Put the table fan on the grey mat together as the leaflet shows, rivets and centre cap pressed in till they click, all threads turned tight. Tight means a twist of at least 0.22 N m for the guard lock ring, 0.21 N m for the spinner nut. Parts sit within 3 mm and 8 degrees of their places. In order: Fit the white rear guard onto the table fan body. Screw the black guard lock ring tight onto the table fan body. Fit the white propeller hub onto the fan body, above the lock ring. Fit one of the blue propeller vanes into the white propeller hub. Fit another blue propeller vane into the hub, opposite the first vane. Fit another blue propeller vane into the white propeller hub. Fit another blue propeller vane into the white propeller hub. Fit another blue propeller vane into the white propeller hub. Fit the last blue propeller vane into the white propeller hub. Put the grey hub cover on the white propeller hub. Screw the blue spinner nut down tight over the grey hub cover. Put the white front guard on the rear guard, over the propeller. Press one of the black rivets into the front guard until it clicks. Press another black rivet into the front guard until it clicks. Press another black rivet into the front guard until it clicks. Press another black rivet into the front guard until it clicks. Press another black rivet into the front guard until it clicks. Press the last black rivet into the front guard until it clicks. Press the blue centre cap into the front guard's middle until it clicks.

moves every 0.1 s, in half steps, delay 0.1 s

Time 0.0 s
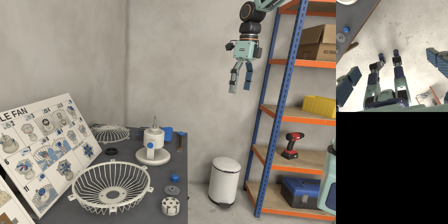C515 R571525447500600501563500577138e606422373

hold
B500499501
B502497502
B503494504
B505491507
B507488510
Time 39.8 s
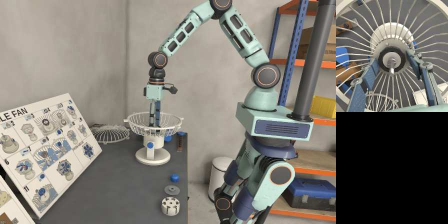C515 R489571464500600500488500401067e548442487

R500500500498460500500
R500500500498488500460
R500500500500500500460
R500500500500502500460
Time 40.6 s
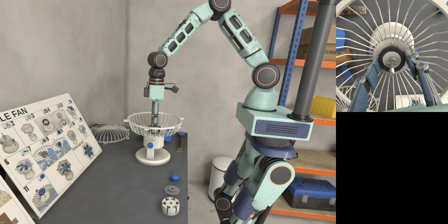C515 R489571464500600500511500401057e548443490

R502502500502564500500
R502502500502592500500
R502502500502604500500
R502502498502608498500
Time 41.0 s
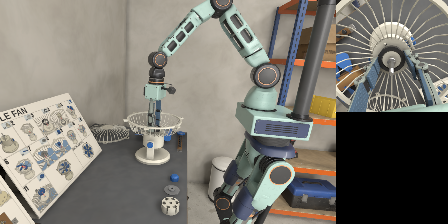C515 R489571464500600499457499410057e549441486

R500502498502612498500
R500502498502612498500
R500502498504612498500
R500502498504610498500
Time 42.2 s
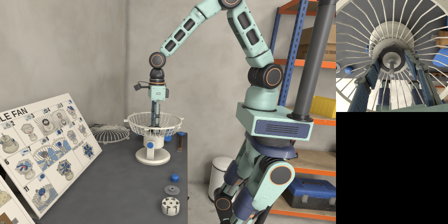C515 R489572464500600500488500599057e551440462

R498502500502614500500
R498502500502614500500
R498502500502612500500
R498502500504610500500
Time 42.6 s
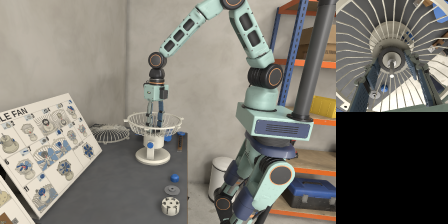C515 R489572464500600499568501573057e552441455

R498502500504612500500e503516452
R498502502504612500500
R498502500502614498500
R500506504504618500500
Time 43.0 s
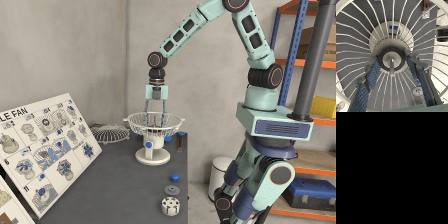C515 R489572463500600499600500498057e552444446

R500508504502614500500
R502508504502612498500
R502510504502614498500e499534450
R502510504502608498500
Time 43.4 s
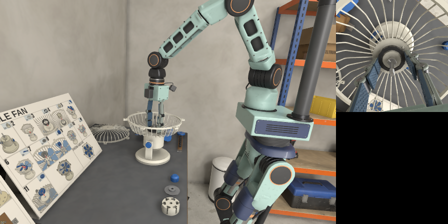C515 R489572463499600499563500422056e553448438

R502510502502592498500
R502510502502570498500
R504510502502538498500
hold
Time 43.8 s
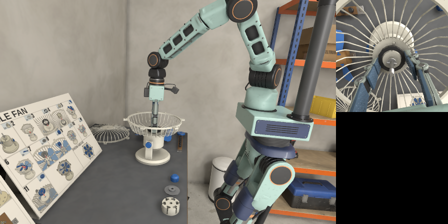C515 R489572464499600499506499400057e553453430

hold
R504510500502514498500
R504510500502526498500
R504510500500532498500
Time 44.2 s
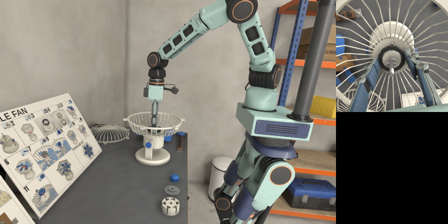C515 R489572464499600500499500400057e554454429

R504510502500532498500
R504508500500522498500
hold
hold
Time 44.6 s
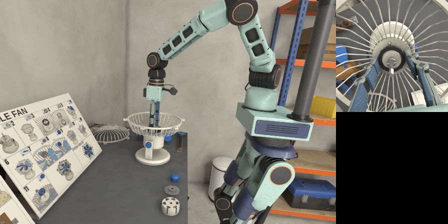C515 R489572464500600500482500402057e553455427

R504504500
R504502500500502500510
hold
hold
R500500500
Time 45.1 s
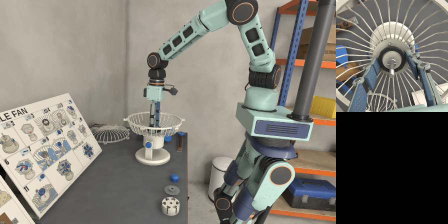C515 R489573464500600500482500402066e554455427

R500500500500498500500
R500500500500484500500
R500500500500464498500
R500500500500438498500
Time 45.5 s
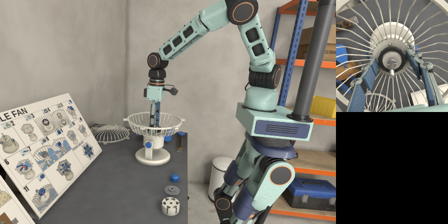C515 R489573464500600500486500401067e554455428

R500500502498420500500
R500498502498432500500
R500498502500452500500
R500500498500476500500
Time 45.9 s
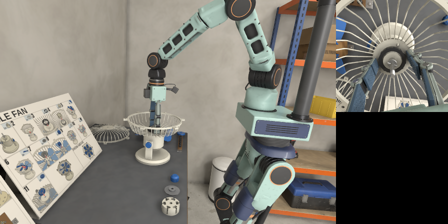C515 R489572464500600500536500407067e553451433

R500500498500494500460
R500500500500500500460
R500500500500502500460
R500500500500502500460
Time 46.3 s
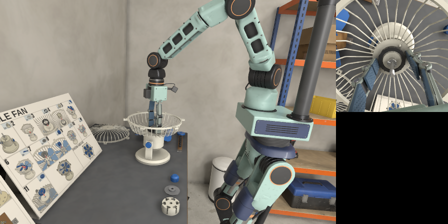C515 R489572464500600500546500411060e553450434

R500500500500500500490
R500502500500500500490
R500502500500502500490
R500504500500504500500
R500506500500512500500
R500508500500540500500e499516480
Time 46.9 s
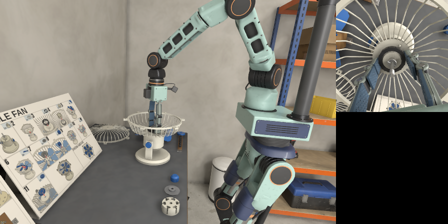C515 R489572464500600500546500411057e553450434

R500508500500564500500e500522470
R500506500502558500500
R502506502500542500500
R500506502500524500500
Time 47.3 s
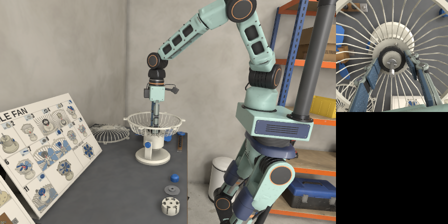C515 R489573463500600500515500401057e553453430

hold
hold
R500504500
R500502500502506500511
hold
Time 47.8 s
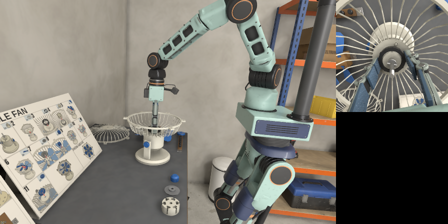C515 R489573464500600499507499400057e553454430

hold
R502500500
R500498500
R500486500
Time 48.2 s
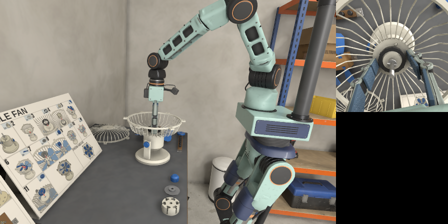C515 R489573464500600500504500400068e553454429

R500468500
R500444500
R500428500
R500430500
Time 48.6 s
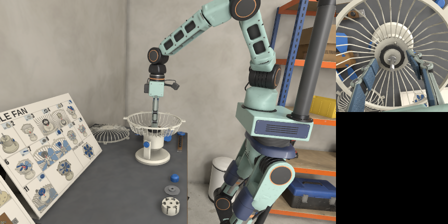C515 R489566464500600500504500400068e557450430

R500440494
R504454474
R513464447
R519478417
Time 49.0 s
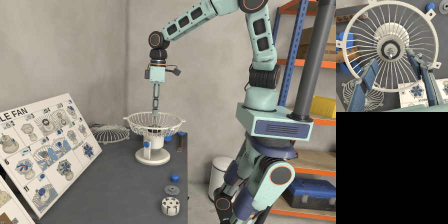C515 R490552461500600500504500400068e563445431

R524492396500498498500
R527506384500490498500
R525520386500480500500
R525536384498466500500e528516462
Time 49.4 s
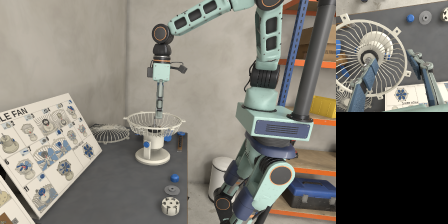C515 R495550440500600500507500400068e573444424

R524546390498452500500
R524556394498446500500
R522562399500446500500
R522568403500446500500
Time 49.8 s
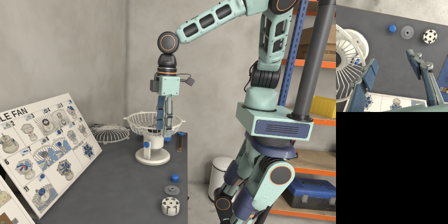C515 R500559415500600500539500408068e578448416

R522572405498446500500
R521578409498450500500
R519578415498458500500
R516578429498474500500
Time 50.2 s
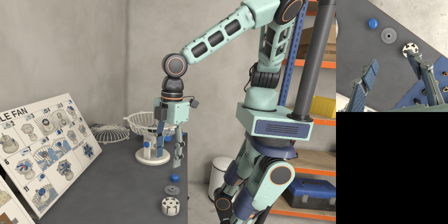C515 R505575394500600501572501431068e576457408

R513574445498488500500
R508560467
R503540490
R498516500
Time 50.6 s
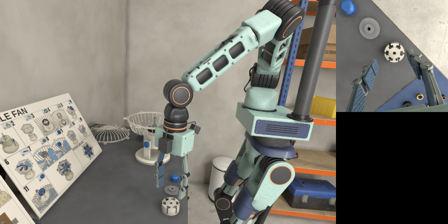C515 R508591381500600501581500441068e574468402

hold
R500500500
hold
R500502500
R506512498
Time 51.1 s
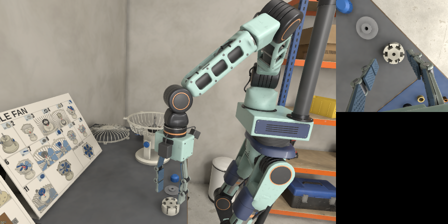C515 R508593381500600500581500441068e573469402

R510524495e505514490
R508536498e499522488
R502540500e492524492
R500534502e492520494
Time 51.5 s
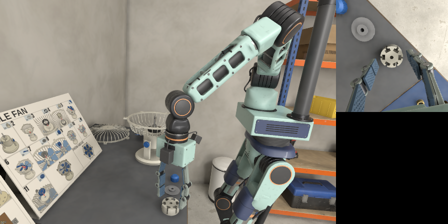C515 R509598380500600500581500441068e574472400

R500522500
R500510498
hold
hold
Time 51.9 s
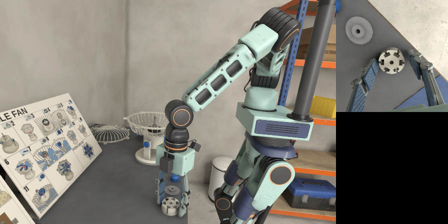C515 R509604380500600500581500441068e572476399

R500500500500500500460
R500500500500500500460
R500500500500500500460
R500500500500500500460
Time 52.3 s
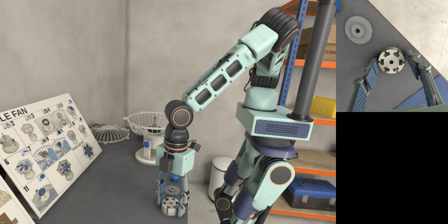C515 R509604380500600500581500441058e572476399

R500500500500500500490
R500500500500500500490
R500500500500500500490
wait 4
R500486500
R498468502
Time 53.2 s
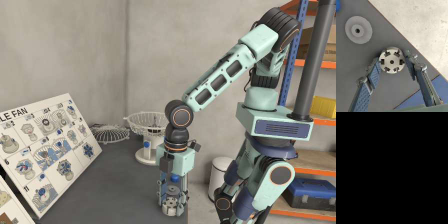C515 R509604380500600500581500441052e572476399

R496442508500498500500
R495422520500492500500
R488408541500480500500
R482406563500470498500
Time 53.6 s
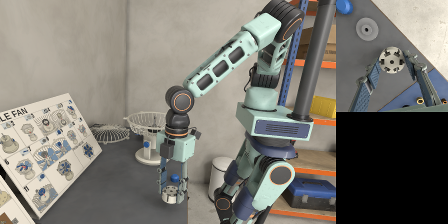C515 R508592382499600500582500443052e575467403

R474408578500462498500
R473414588502458498500
R475420594502456498500
R478428595502456498500e496450560
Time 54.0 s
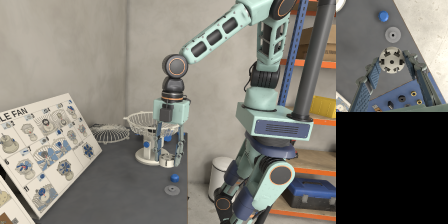C515 R503571399499600499595500468052e574451416

R474434602502456500500
R474440606500456500500
R476448610500458498500
R475456614502458500500
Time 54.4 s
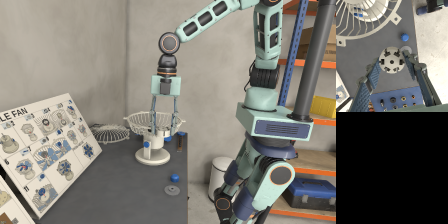C515 R498556421500600499600500501052e572440430

R475470616502460500500
R477484618500464500500
R476498610500476500500
R478506595502490500500
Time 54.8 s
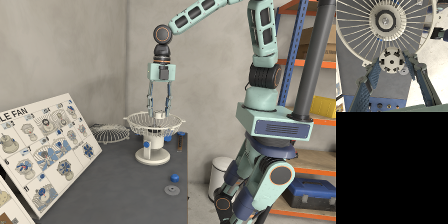C515 R493549447500600499595500531052e568435444

R484510567
R490508541e484508503
R495504518
hold
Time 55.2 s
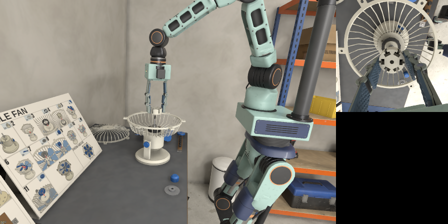C515 R489551463500600500594500535052e563436449

hold
R500510500500498500500
R500518502
R500524500
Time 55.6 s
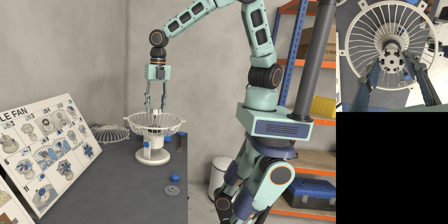C515 R489552463500600500593500536052e563436448

R500526500
R500528500
R500532500
R500534500
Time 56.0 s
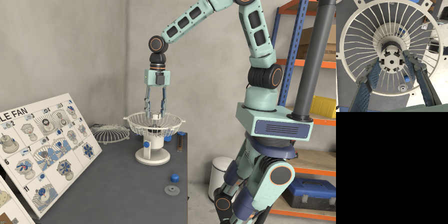C515 R489558464500600500593500536052e560438448

R500530500
R500522500
R500514500
R500508500
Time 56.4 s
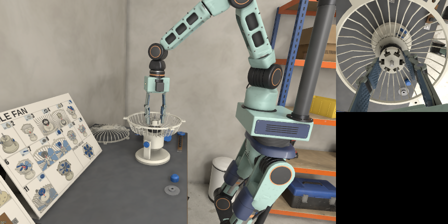C515 R489564464500600500593500536053e557441447

hold
hold
R500508500500488500500
R500508500500474500500
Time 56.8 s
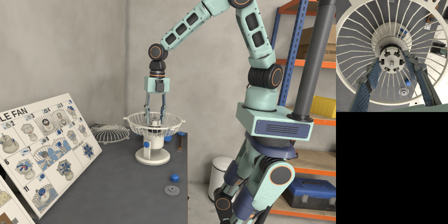C515 R489564464500600500593500537053e556441447

R500508500500456500500
R500508500498438498500
R502508500498428498500
R502508500500422500500
